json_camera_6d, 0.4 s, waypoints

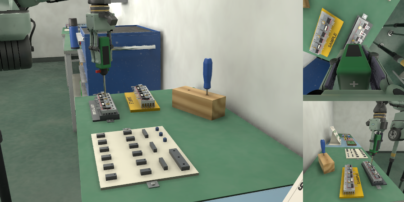R -171 -154 1073, 1 96 29, -76 20 -62, 42. Base. Camera 1130, -1 -95 -30
{"arm": {"position": [-0.171, -0.154, 1.073], "rotation": [0.655, 0.214, -0.725, -0.756, 0.201, -0.623], "gripper": 0.042}, "base": [0.000, 0.000, 0.000]}

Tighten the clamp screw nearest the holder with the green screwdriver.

{"arm": {"position": [-0.171, -0.166, 1.069], "rotation": [0.653, 0.216, -0.726, -0.758, 0.197, -0.622], "gripper": 0.033}, "base": [0.000, 0.000, 0.000]}
